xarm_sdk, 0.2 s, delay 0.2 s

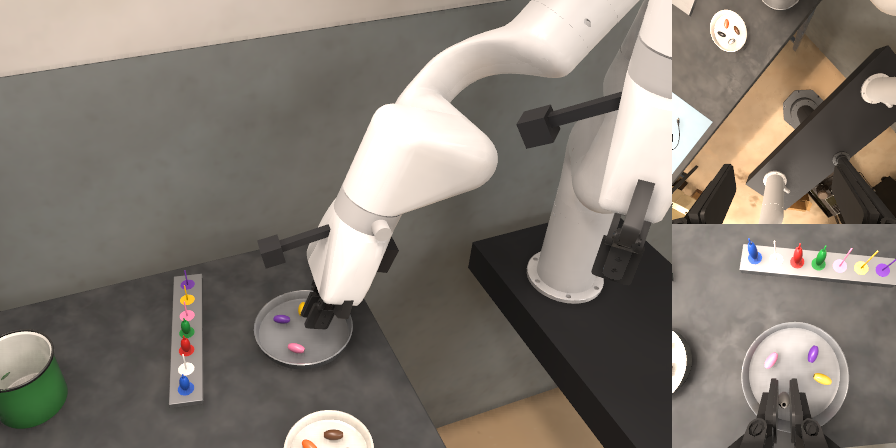R 527 -251 58, 36 -3 -93, -9 -100 0, 11. L 319 -28 300, 0 0 -100, -74 -67 0, 89. Camera 708 296 678, -27 -72 -64, -94 35 0
right.set_servo_cartesian([526.8, -250.6, 58.2, -180.0, -21.4, -5.2])
right.set_gripper_position(102)
left.set_servo_cartesian([319.2, -28.0, 300.5, 179.9, -0.1, -47.9])
left.set_gripper_position(850)

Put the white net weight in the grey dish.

right.set_servo_cartesian([526.4, -251.5, 40.3, -180.0, -21.4, -5.3])
right.set_gripper_position(0)
left.set_servo_cartesian([319.1, -28.1, 300.5, 179.9, -0.1, -47.9])
